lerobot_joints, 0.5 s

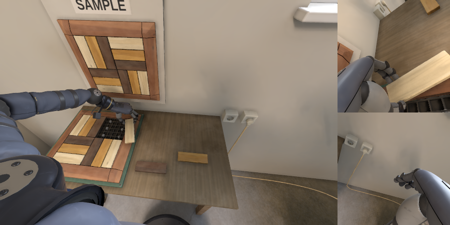R joints 102 95 -69 134 -91 86 -141, 381 -360 386, 0 0 -100, 100 0 0, 96, tips 15 -12 123, 21 106 124, 4 106 125, -13 107 122, -28 104 102. L joints 65 79 -94 86 134 -41 -78, 470 426 71, 4 -5 -100, -57 82 -6, 41, tips 15 -19 124, 24 -74 125, 7 -75 125, -10 -43 56, -22 -41 51. Torso joints 764. Base. Head 24 47. Camera 123 33 655, 62 28 -73, 41 -91 0
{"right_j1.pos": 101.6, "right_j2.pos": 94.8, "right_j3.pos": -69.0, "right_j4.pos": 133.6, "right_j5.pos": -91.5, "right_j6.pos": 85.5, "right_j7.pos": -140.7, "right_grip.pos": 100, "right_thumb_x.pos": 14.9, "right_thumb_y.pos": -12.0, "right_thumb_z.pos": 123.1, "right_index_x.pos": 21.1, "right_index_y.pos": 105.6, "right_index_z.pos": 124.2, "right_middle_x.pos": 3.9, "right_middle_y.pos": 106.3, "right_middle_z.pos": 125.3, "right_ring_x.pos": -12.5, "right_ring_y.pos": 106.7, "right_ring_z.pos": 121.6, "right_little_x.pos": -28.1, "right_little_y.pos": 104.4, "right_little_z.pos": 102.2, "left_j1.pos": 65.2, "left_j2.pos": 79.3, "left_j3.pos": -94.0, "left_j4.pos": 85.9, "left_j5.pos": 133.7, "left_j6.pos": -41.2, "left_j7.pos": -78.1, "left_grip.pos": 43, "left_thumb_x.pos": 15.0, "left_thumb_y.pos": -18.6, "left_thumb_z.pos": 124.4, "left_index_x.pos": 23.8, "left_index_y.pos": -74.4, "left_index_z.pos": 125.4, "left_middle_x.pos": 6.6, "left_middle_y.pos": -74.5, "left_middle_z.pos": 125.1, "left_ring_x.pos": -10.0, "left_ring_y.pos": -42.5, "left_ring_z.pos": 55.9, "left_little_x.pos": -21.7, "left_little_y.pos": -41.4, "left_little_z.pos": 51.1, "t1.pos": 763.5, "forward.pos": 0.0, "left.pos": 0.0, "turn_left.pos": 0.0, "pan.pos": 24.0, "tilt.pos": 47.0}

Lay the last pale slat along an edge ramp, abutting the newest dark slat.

{"right_j1.pos": 101.6, "right_j2.pos": 94.8, "right_j3.pos": -69.0, "right_j4.pos": 133.7, "right_j5.pos": -91.5, "right_j6.pos": 85.5, "right_j7.pos": -140.7, "right_grip.pos": 100, "right_thumb_x.pos": 14.9, "right_thumb_y.pos": -12.0, "right_thumb_z.pos": 123.1, "right_index_x.pos": 21.1, "right_index_y.pos": 105.6, "right_index_z.pos": 124.3, "right_middle_x.pos": 3.9, "right_middle_y.pos": 106.3, "right_middle_z.pos": 125.3, "right_ring_x.pos": -12.6, "right_ring_y.pos": 106.7, "right_ring_z.pos": 121.6, "right_little_x.pos": -28.2, "right_little_y.pos": 104.3, "right_little_z.pos": 102.2, "left_j1.pos": 63.7, "left_j2.pos": 84.3, "left_j3.pos": -95.1, "left_j4.pos": 89.2, "left_j5.pos": 129.6, "left_j6.pos": -27.1, "left_j7.pos": -60.8, "left_grip.pos": 27, "left_thumb_x.pos": 17.0, "left_thumb_y.pos": -47.5, "left_thumb_z.pos": 116.4, "left_index_x.pos": 22.3, "left_index_y.pos": -58.6, "left_index_z.pos": 122.1, "left_middle_x.pos": 5.5, "left_middle_y.pos": -59.6, "left_middle_z.pos": 120.9, "left_ring_x.pos": -10.5, "left_ring_y.pos": -42.1, "left_ring_z.pos": 56.3, "left_little_x.pos": -21.0, "left_little_y.pos": -40.5, "left_little_z.pos": 52.0, "t1.pos": 763.5, "forward.pos": 0.0, "left.pos": 0.0, "turn_left.pos": 0.0, "pan.pos": 24.0, "tilt.pos": 47.0}
